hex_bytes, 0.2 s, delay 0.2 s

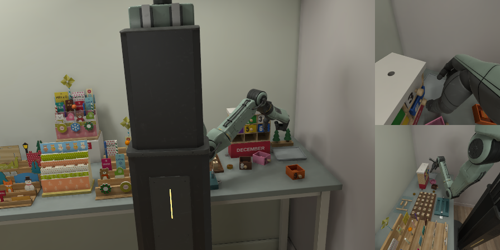R 393 625 1677, -4 89 46, 100 0 9, 43, tips 20 13 148, 20 99 150, 8 53 89, -13 48 80. Base. Camera 781, -2 33 94, 100 5 0

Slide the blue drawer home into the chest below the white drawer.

8107FF8078008008009F4800800800800800800800800800800800800800800800
